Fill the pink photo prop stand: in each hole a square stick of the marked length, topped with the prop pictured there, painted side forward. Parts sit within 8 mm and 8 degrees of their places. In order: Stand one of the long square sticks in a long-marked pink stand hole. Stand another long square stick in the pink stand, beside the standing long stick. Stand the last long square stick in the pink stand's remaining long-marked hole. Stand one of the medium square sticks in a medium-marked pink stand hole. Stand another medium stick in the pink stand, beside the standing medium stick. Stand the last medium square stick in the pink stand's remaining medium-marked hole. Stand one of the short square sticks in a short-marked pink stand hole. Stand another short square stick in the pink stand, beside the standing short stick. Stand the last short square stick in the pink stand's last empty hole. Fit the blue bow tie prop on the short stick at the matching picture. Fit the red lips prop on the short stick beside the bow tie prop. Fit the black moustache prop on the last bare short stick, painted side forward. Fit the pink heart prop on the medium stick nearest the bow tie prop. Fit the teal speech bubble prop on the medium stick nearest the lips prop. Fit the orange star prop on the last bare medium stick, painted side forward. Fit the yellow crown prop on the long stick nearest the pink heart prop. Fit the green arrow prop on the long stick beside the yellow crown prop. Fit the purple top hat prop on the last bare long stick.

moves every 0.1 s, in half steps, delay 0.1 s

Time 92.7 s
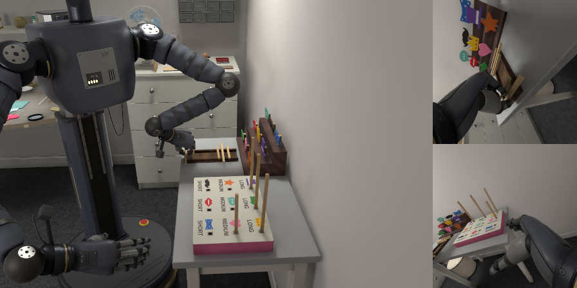C528 R442648408530546584595492471096t515488623i521606624m504606625r487607622l472604602e347604421 L466673563497582557400500495000t515464625i516443627m506457574r490460566l478461559e509597556

Lt501489496i502511495m500500497r500500497l501500497
Lt501487495i502512495
Lm500500497r500500497
Lm500500497r500500497l501499497
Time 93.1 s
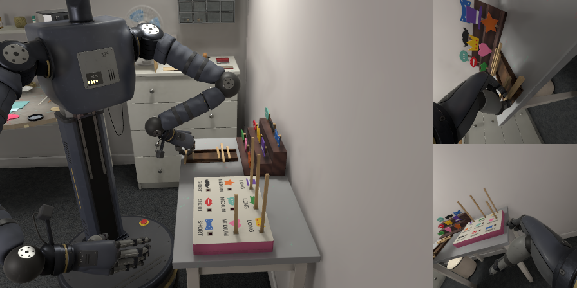C528 R442648408530546584595492471096t515488623i521606624m504606625r487607622l472604602e347605421 L466673563497582557400500495000t515463624i516444625m507457571r490460563l479461557e509597556

Lt502489497m500500497
Lm500500497r500500497
Lm500500497r500500497l500500498
hold
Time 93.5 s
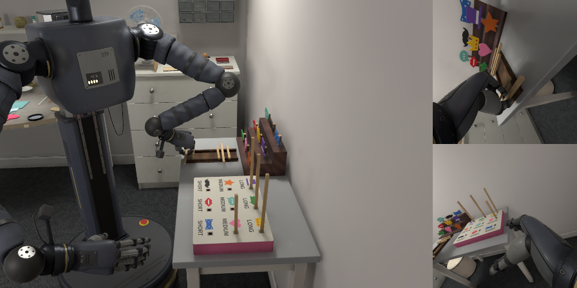C528 R442648408530546584595492471096t515488623i521606624m504606625r487607622l472604602e347604421 L466673563497582557400500495000t515463624i516445625m507456568r490460560l479460554e509597556

Lt502488496m500500497r500499498l500499498
hold
hold
L500488500m500499498r499499499l500499499
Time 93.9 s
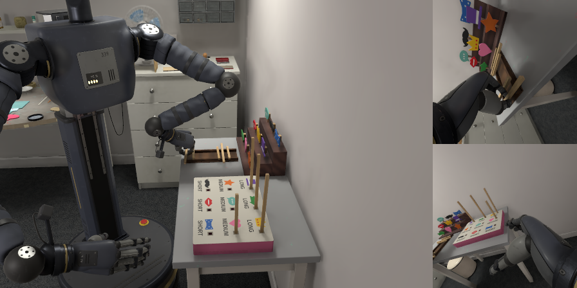C528 R442648408530546584595492471096t515488623i521606624m504606625r487607622l472604602e347604421 L466673563497582557400500495000t515463624i516444625m507456565r490459558l479459552e509597556

L500476496498500500500
L498462482492500499500e507480491
L495454464486500499500r500499499e509476483
L491458437478500500500e504478472
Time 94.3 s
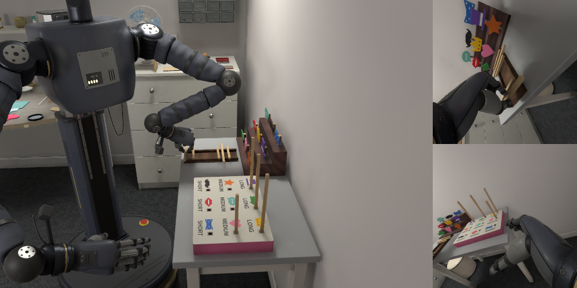C528 R442648408530546584595492471096t515488623i521606624m504606625r487607622l472604602e347605421 L466667561497584554400500495000t515463624i516444625m507455563r490458557l478458551e510594554

L489468415470498499500e499480460
L488472405464498497500e494482454
L488474405462500497500e492482453
L488474405464500497500e492482454
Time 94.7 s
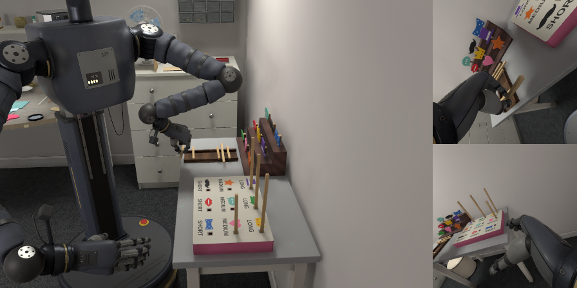C528 R442648408530546584595492471096t515488623i521606624m504606625r487607622l472604602e347604421 L463661544498593536400500494000t515463624i516444625m507455563r490458556l478458551e510590547

L490474405464498497500e491484461
L498472408462498497500e496480472
L507472413462500499500e503474484
L521468420462500499500e510466499
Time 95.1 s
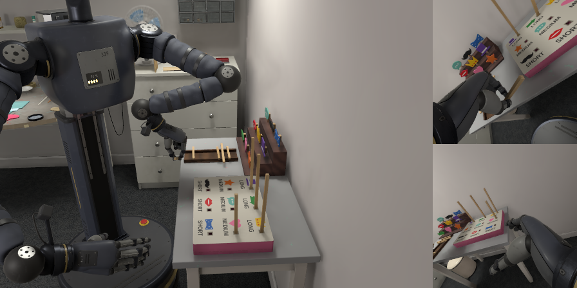C528 R442648408530546584595492471096t515488623i521606624m504606625r487607622l472604602e347605421 L462654519500600505400500493000t515463624i516444625m507455563r490458556l478458551e508585538

L538466427462500497500e519456514
L553464433462500497500e525454534
L563464438462498497500e531466560
L569466442462498497500e527494584
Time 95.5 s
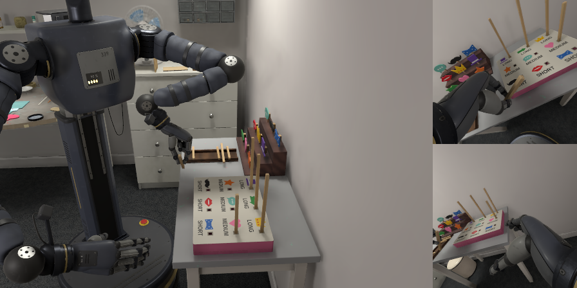C528 R442648408530546584595492471096t515488623i521606624m504606625r487607622l472604602e347605421 L469648504502598480400500493000t515463624i516444625m507455563r490458556l478458551e512577541

L574470444462500497500e518516597
L574480444462500497500e510530595
L571488442462498497500e499542582
L571498440462498497500e490552573
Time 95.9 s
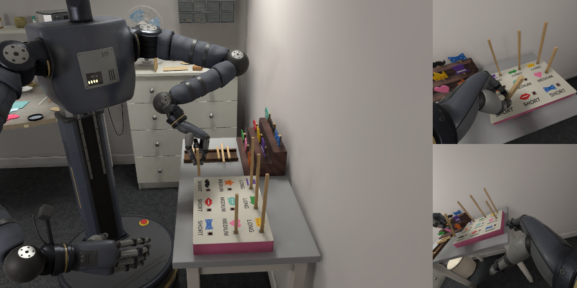C528 R442648409530546584595492471096t515488623i521606624m504606625r487607622l472604602e347604421 L487640488504586450400500492000t515463624i516444625m507455563r490458556l478458551e516581564

L569504440462500497500e485552561
L567510442462500497500e480554548
L566514444464498497500e475560536
L554518453470498499500e472560524
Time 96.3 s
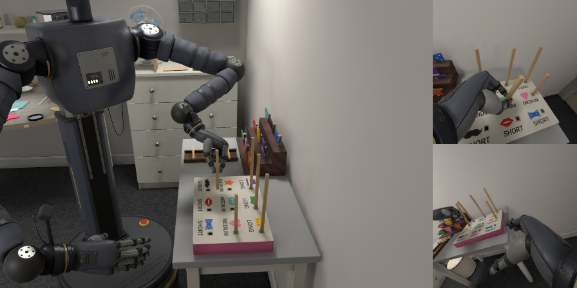C528 R442648408530546584595492471096t515488623i521606624m504606625r487607622l472604602e347604421 L500640475505571430400499492000t515463624i516444625m507455563r490458556l478458551e513590573

L541524462476500498500e471554516
L522528478486500499500e477544510
L507528493e482530505
L500518500
